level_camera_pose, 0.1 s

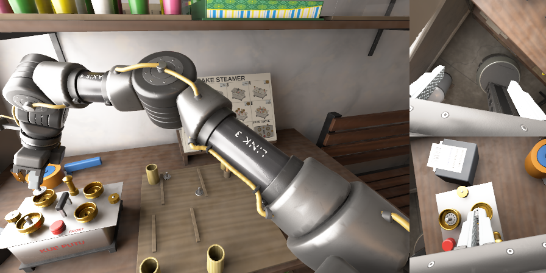R -421 346 344, -42 90 -12, -25 1 97, 6. L -502 261 -57, 0 100 0, 76 0 65, 110. Base. Head -34 32. Camera 541, 0 52 85, 100 0 0
R395586336458590488475501597006 L375565236500600500576500565110 B500500500 E500500

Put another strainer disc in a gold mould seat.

R394589336458590489476500597000
